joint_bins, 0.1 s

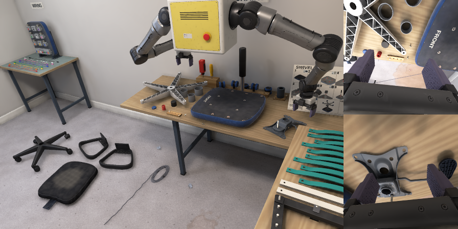R joints 14 68 -73 89 56 -37 -126, 257 -492 740, 0 0 -100, -37 -93 0, 94. L joints -11 50 -12 130 45 -98 38, 295 338 949, 0 0 -100, 0 -100 0, 94. Torso joints 485. Base. Camera -1225 -672 1640, 67 53 -52, 55 -82 -14

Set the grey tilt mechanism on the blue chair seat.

128 128 128 128 128 128 128 255 128 128 128 128 128 128 128 255 128 128 128 128
